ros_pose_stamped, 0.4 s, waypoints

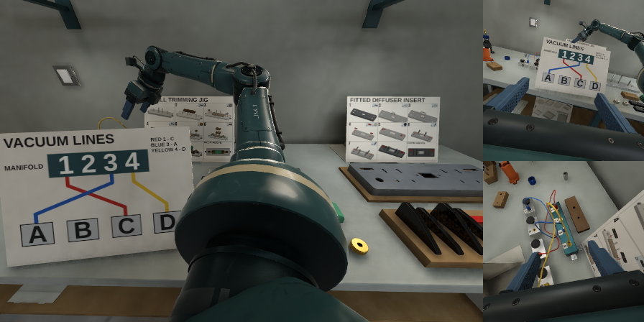R 523 -589 249, 67 2 -74, 3 -100 -1, 79. L 383 111 225, 28 -96 -7, -96 -28 -3, 110. Base. Head -79 32. Camera 46 -88 400, 16 -84 -52, -98 -18 0
right_pose: {position: {x: 0.5228, y: -0.5892, z: 0.2493}, orientation: {x: -0.934, y: -0.011, z: -0.358, w: 0.009}}
right_gripper: {position: 0.0795}
left_pose: {position: {x: 0.3825, y: 0.1110, z: 0.2254}, orientation: {x: 0.578, y: -0.448, z: 0.551, w: 0.402}}
left_gripper: {position: 0.1100}
base: {forward: 0.0000, left: 0.0000, turn_left: 0.000}
head: {pan: -1.387, tilt: 0.550}

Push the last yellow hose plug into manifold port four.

finished: true
